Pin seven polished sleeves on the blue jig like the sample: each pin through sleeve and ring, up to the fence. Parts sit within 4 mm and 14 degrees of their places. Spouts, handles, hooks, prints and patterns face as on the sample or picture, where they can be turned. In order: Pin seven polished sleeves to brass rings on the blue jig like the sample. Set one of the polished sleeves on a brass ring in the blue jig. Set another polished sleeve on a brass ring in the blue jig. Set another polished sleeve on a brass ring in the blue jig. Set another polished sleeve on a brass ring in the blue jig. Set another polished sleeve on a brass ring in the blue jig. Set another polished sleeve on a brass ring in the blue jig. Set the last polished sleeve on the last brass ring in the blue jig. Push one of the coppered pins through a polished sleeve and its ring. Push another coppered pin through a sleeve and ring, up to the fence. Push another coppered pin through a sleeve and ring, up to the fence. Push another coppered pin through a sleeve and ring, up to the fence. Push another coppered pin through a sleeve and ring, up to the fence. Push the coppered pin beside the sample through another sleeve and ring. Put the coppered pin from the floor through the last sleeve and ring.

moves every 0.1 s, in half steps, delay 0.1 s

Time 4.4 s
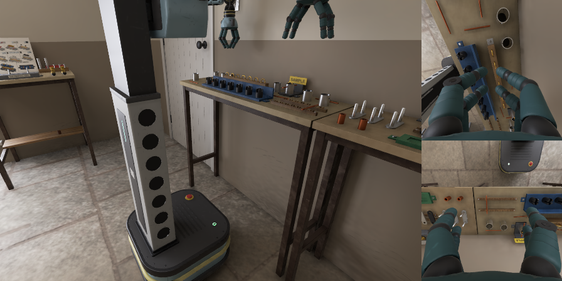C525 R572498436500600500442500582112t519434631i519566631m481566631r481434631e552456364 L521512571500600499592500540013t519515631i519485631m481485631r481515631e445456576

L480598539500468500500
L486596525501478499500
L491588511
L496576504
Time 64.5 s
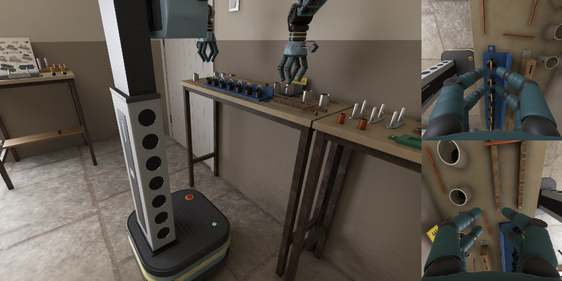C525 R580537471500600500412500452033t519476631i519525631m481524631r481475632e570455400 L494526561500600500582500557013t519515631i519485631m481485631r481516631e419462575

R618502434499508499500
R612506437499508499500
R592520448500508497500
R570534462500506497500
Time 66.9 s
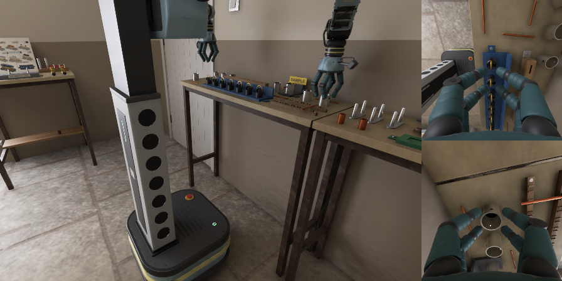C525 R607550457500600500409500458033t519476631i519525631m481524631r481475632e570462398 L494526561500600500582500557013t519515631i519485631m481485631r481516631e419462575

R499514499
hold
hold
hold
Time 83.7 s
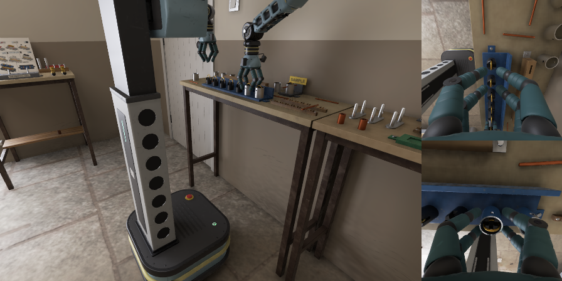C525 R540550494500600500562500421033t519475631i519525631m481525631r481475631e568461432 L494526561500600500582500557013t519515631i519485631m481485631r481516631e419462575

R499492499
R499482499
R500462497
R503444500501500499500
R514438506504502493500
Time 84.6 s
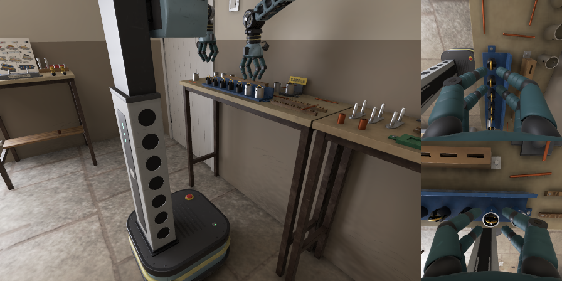C525 R543539496504600503560500420033t519475631i519525631m481525631r481475631e569454429 L494526561500600500582500557013t519515631i519485631m481485631r481516631e419462575

R604498566521520465500e491494525
R615500572521520465500e488500534
R617500573521518465500
R603508564517514469500
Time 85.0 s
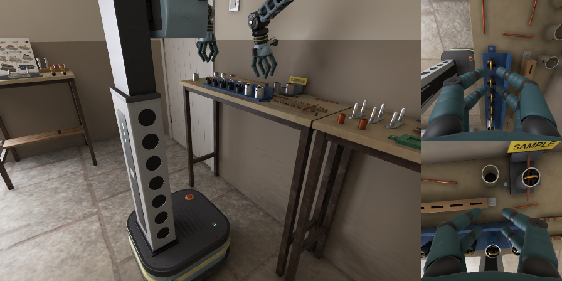C525 R559537506522597513551500414033t519475631i519525631m481525631r481475631e567453433 L494526561500600500582500557013t519515631i519485631m481485631r481516631e419462575

R582518552513512476500
R551524532509508483500
R527524516
hold
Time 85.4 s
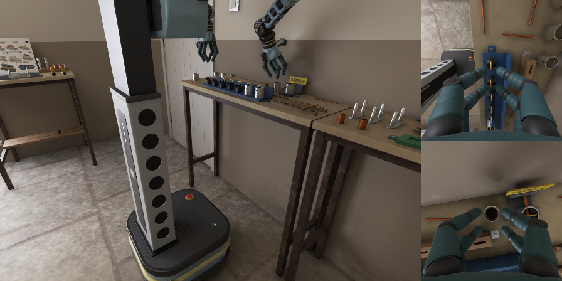C525 R576540518539590518543500410033t519475631i519525631m481525631r481475631e565456439 L494526561500600500582500557013t519515631i519485631m481485631r481516631e419462575

R503508497
R500502497
hold
hold
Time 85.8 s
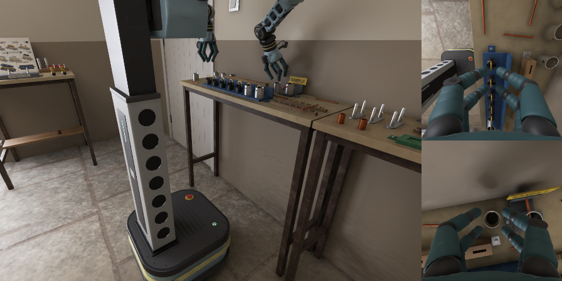C525 R578542518541589519543500410033t519475631i519525631m481525631r481475631e565458440 L494526561500600500582500557013t519515631i519485631m481485631r481516631e419462575

hold
R500512497
R501526496
R501538496
R503542497
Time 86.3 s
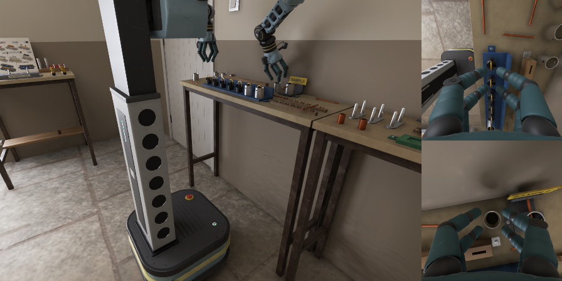C525 R578543518541589519543500410033t519475631i519525631m481525631r481475631e565459440 L494526561500600500582500557013t519515631i519485631m481485631r481516631e419462575

R501540499
R500534497
R499524496
R499516496
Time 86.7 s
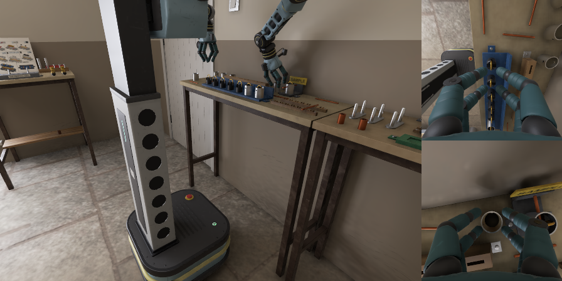C525 R578550519541589519542500409033t519475631i519525631m481525631r481475631e564463442 L494526561500600500582500557013t519515631i519485631m481485631r481516631e419462575

hold
hold
hold
Rt500504500i500496500m500496500r500505500
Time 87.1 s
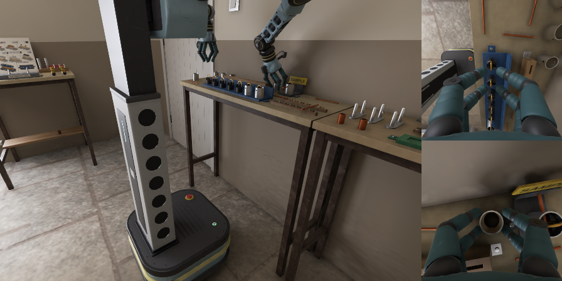C525 R578552518541589519543500410033t519475631i519525631m481525631r481475631e564464442 L494526561500600500582500557013t519515631i519485631m481485631r481516631e419462575

hold
Rt500504500i500496500m500496500r500505500
Rt500504500i500496500m500496500r500505500
Rt500504500i500496500m500496500r500505500
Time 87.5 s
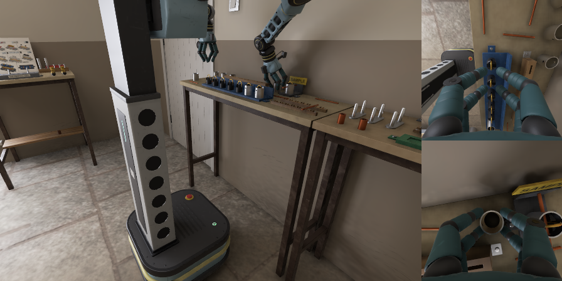C525 R578552518541589519543500410025t519479631i519521631m481522631r481480631e564464442 L494526561500600500582500557013t519515631i519485631m481485631r481516631e419462575

Rt500504500i500499500m500496500r500501500
Rt500501500i500496499m500497499r500504499
Rt500504498i500491497m500492497r500509496
Rt500505498i500489496m500491497r500511496
Ri500490497
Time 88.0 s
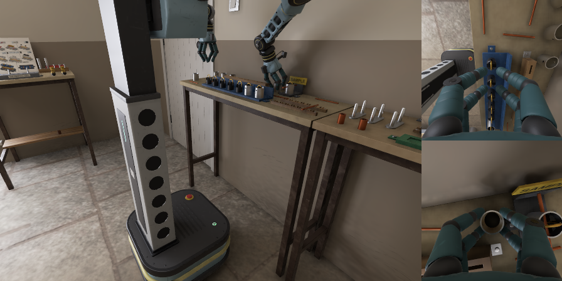C525 R578552518541589519543500410022t519481631i519520631m481520631r481482631e564464442 L494526561500600500582500557013t519515631i519485631m481485631r481516631e419462575

hold
Ri500492498r500509497
hold
hold
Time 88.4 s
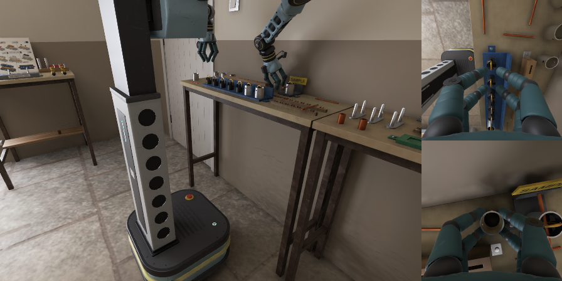C525 R578552518541589519543500410020t519482630i519519630m481518630r481483631e564464442 L494526561500600500582500557013t519515631i519485631m481485631r481516631e419462575

R499496499500498500500
R496488499500492500500
R487468498500478500500
R476448498500460500500
R458428497500440500500
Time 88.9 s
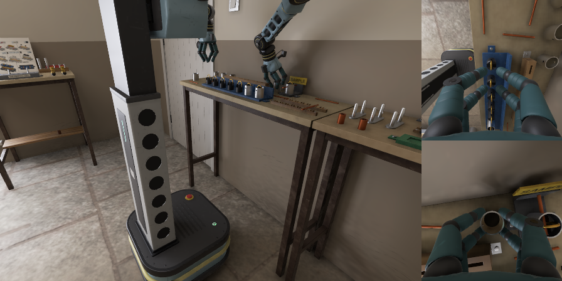C525 R578552519541589520545500411020t519482630i519519631m481518630r481483631e564463441 L494526561500600500582500557013t519515631i519485631m481485631r481516631e419462575

R443416494501424499500e517440446
R429418488503414500500e515438441
R418430482501410501500
R405452475500408500500
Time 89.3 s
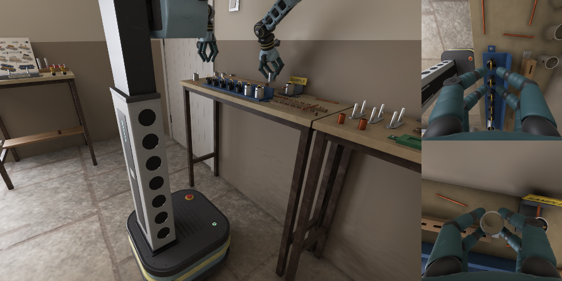C525 R569538518530589535577500436020t519482630i519519631m481518630r481483631e567454433 L494526561500600500582500557013t519515631i519485631m481485631r481516631e419462575

R397472469500406500500
R387488462500406500500
R380496458501408501500e503488475
R382500457501416501500
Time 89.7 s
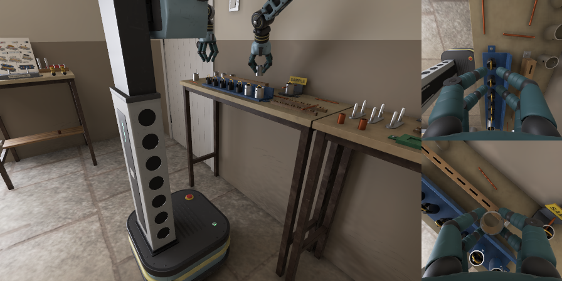C525 R552532514508589545599499483020t519482630i519518631m481518630r481483631e569449425 L494526561500600500582500557013t519515631i519485631m481485631r481516631e419462575

R391506458501428501500
R420512467499448501500
R448516478499466501500
R473514487
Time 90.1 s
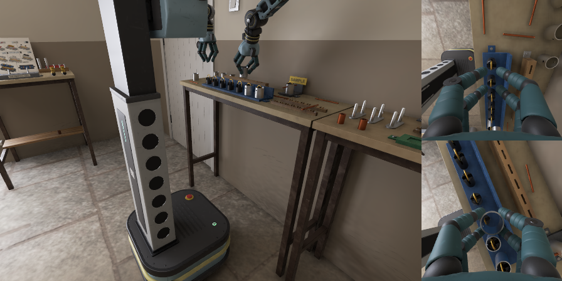C525 R536533509490589545597499523020t519482630i519518631m481518630r481483631e569447423 L494526561500600500582500557013t519515631i519485631m481485631r481516631e419462575

hold
hold
hold
hold
